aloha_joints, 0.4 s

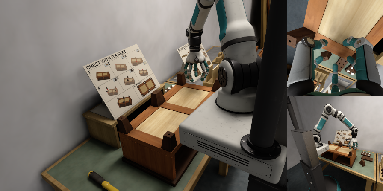R joints 44 26 108 -2 52 -21, 402 -343 977, -10 5 -99, 92 -37 -11, 75, tips 0 -46 147, 44 -14 146, 26 37 147, -27 37 146, -44 -14 147. Torso joints 714. Base. Camera -134 651 1457, 62 -63 -46, -75 -66 -11
[0.772, 0.460, 1.879, -0.040, 0.906, -0.366, 0.48, 0.000, -0.046, 0.147, 0.044, -0.014, 0.146, 0.026, 0.037, 0.147, -0.027, 0.037, 0.146, -0.044, -0.014, 0.147, 0.714, 0.000, 0.000, 0.000]

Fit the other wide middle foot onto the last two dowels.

[0.907, 0.706, 1.580, -0.046, 0.961, -0.311, 0.48, 0.000, -0.046, 0.147, 0.043, -0.014, 0.146, 0.026, 0.037, 0.146, -0.026, 0.036, 0.146, -0.044, -0.014, 0.147, 0.714, 0.000, 0.000, 0.000]
